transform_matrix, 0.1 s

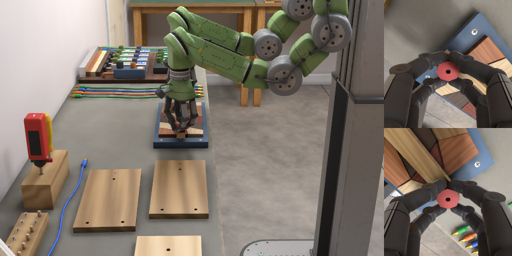R 453 -178 70, 0 0 -100, 81 -59 0, 2, tips 19 -9 146, 18 9 146, -18 10 147, -18 -10 147. L 452 130 69, 0 0 -100, 67 -74 0, 0, tips 19 7 145, 18 -9 145, -18 -7 145, -18 8 145. Base. Camera 424 1557 679, 0 -92 -40, -100 0 0
right matrix: 0.585 0.811 0.000 0.453 0.811 -0.585 -0.001 -0.178 -0.001 0.001 -1.000 0.070; gripper: 0.002; thumb: 0.019 -0.009 0.146; index: 0.018 0.009 0.146; middle: -0.018 0.010 0.147; ring: -0.018 -0.010 0.147
left matrix: 0.740 0.672 -0.002 0.452 0.672 -0.740 0.000 0.130 -0.001 -0.001 -1.000 0.069; gripper: 0.000; thumb: 0.019 0.007 0.145; index: 0.018 -0.009 0.145; middle: -0.018 -0.007 0.145; ring: -0.018 0.008 0.145
base: 0.000 0.000 0.000

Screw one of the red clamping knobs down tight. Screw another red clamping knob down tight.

right matrix: 0.581 0.814 0.000 0.453 0.814 -0.581 0.000 -0.178 0.000 0.000 -1.000 0.073; gripper: 0.008; thumb: 0.019 -0.014 0.146; index: 0.018 0.014 0.147; middle: -0.018 0.014 0.147; ring: -0.018 -0.014 0.147
left matrix: 0.736 0.677 -0.001 0.453 0.677 -0.736 0.000 0.130 -0.001 -0.001 -1.000 0.072; thumb: 0.018 0.009 0.145; index: 0.018 -0.006 0.144; middle: -0.018 -0.006 0.143; ring: -0.018 0.006 0.143
